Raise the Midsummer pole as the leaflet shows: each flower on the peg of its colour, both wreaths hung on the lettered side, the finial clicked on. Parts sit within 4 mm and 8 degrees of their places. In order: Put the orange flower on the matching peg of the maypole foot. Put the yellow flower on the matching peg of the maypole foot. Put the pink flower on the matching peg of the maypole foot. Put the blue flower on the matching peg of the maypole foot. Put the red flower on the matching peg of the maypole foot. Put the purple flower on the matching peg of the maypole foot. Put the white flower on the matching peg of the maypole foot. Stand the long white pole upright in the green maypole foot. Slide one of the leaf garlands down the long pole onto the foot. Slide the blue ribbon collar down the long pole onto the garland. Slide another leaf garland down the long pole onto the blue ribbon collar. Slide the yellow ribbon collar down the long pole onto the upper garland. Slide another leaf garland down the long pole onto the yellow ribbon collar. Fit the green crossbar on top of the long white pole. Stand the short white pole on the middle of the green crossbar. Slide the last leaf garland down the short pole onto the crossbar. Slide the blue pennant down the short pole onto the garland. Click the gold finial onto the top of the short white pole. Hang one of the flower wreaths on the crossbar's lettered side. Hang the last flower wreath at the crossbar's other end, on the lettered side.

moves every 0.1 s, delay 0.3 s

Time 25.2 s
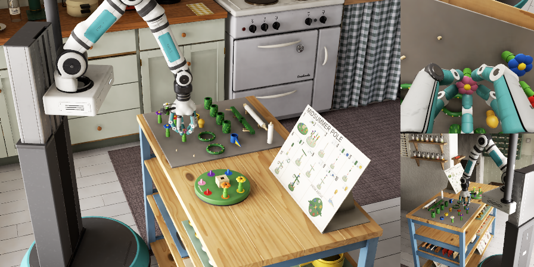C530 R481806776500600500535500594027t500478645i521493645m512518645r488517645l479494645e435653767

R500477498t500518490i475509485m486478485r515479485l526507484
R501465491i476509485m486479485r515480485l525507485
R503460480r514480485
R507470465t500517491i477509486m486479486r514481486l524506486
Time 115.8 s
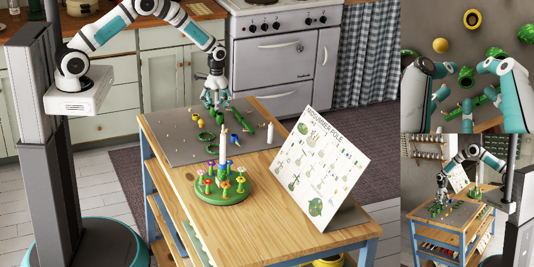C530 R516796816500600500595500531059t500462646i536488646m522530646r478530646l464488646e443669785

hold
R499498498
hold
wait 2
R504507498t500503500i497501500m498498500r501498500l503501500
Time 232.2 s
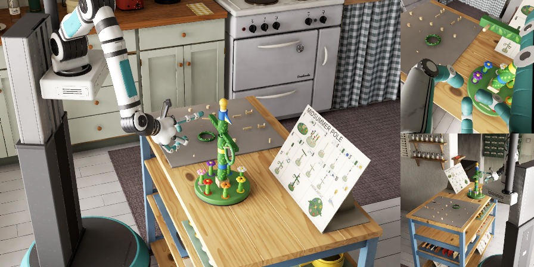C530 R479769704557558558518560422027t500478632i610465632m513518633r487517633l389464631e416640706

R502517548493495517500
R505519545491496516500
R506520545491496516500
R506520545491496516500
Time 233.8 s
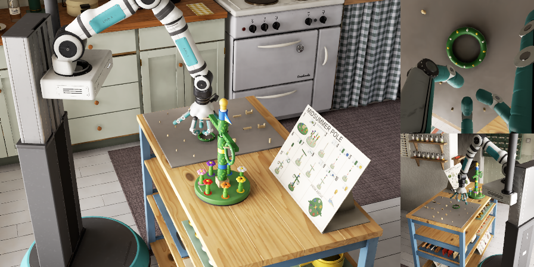C530 R502807773498600506498506400027t500478632i610465632m513518633r487517633l389464631e452657765

R499498498
hold
hold
hold
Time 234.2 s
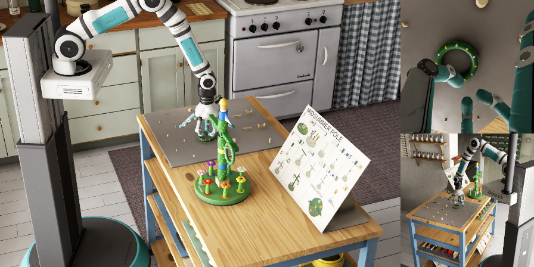C530 R505809774500600500498500400027t500478632i610465632m513518633r487517633l389464631e453659767

R498499498
R498500497
hold
hold
hold
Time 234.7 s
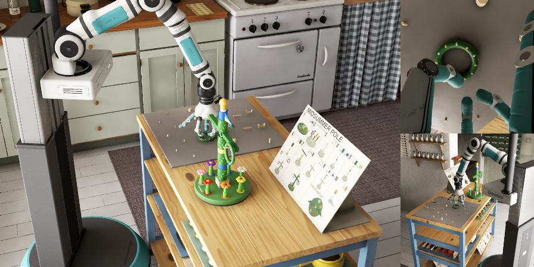C530 R505809774500600500497500400027t500478632i610465632m513518633r487517633l389464631e453659767

R499505499
R499512499
R499516499
R500516500500500500500
R500514500
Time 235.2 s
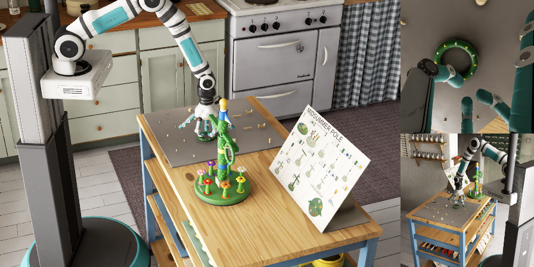C530 R505811774500600500497500400027t500478632i610465632m513518633r487517633l389464631e454661767

R499512499
R499507499500500500500
hold
hold
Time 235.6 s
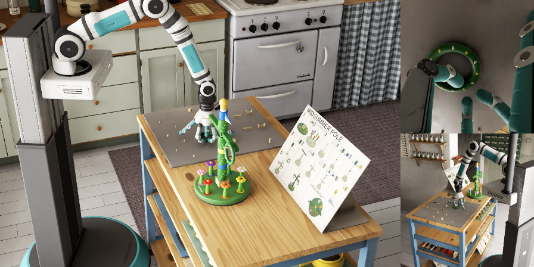C530 R505818774500600500497500400027t500478632i610465632m513518633r487517633l389464631e456667767

hold
Rt500503500i503499497m498497500r502497500
Rt500505500m497496500r503496500
Rm497496500r503496500
Rt500505500m497496500r503496500
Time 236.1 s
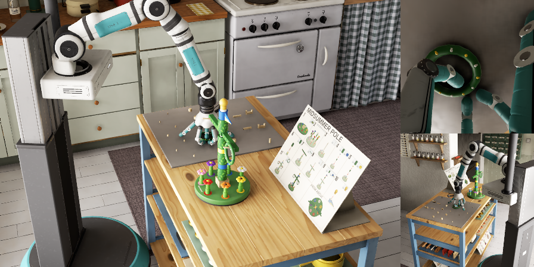C530 R505820774500600500497500400026t500479632i610465632m513517633r487517633l389464631e457667767

Rt500505500m497496500r503496500
Rt500505500m497496500r503496500
Rt500505500m497496500r504496500
Rt500500499m497495500r502498500
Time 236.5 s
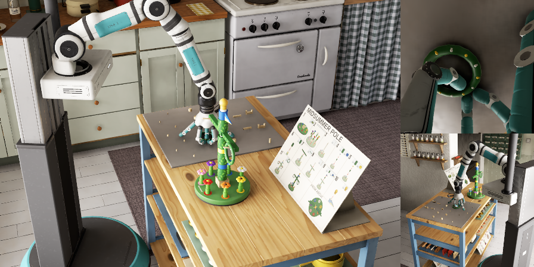C530 R505820774500600500497500400014t500485633i610464632m509512633r491512633l389464631e457667767

Rt500501498i502499498m499498498r501498498l499500499
Rt500503497i499500501m498497496r502497496l502501502
R499497499i496501503m499499497l505502504
R499491499t500505498i494502505m498498498r502498498l506502505
R494487496503500501500t500504498i495502504l505501504
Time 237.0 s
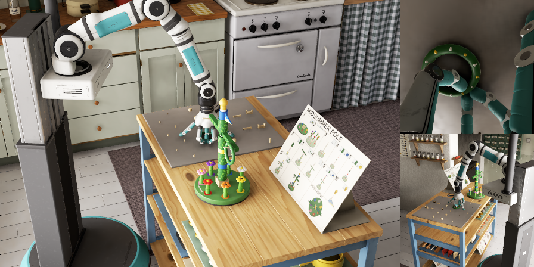C530 R505820774500600500497500400009t500487632i610464632m507509633r493510633l390464632e457667767

R486485489507500502500i494502505r501497498l502500501
R477485482511500503500i495502504
R471484477514500504500i496501503l500501500
R468483475517500504500i499500500l498500499
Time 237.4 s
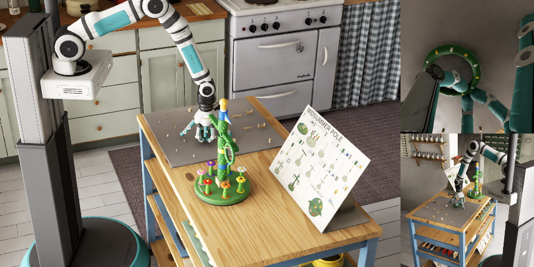C530 R502815772498600505497505400009t500488633i604466637m507510633r493510633l398467638e455662764

R467483474518500504500
R467481471517500502500i499500500
R470477467516501497500i496501502
R475475464515502492500i495502503m499497498
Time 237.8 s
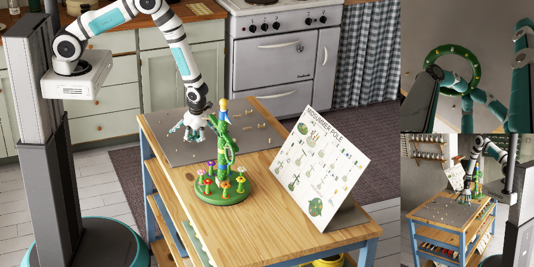C530 R488808762494596528496528404009t500488633i600467639m507510633r493510633l400468640e451655749

R481475464512503488500i495502503
R486475466510503485500
R488476467509503485500
R488477467508503485500
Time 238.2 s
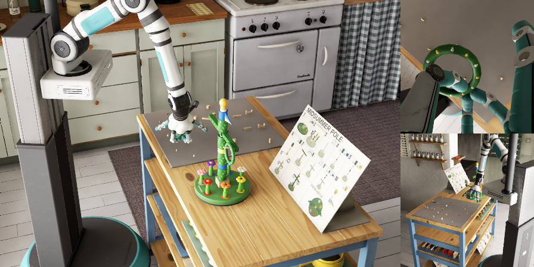C530 R477797748506587548498548413009t500488633i596469642m507510633r493510633l398467639e441647731

R489476467508503485500
R490477468508504484500
R492478469507504484500
R496480471505505484500
